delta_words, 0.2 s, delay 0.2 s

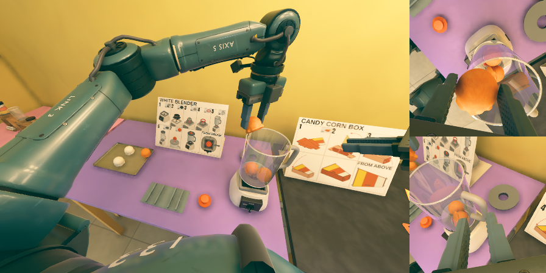R 357 229 240, -45 59 67, 83 -1 56, 21. L 139 222 332, 0 100 -2, 89 1 46, 49. Base. Head 15 40. Camera 607, 0 64 77, 100 0 0

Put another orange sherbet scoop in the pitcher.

R right 0 tipaway 0 L right 59 down 67 near 11 tipaway 1 close 1 B500500500
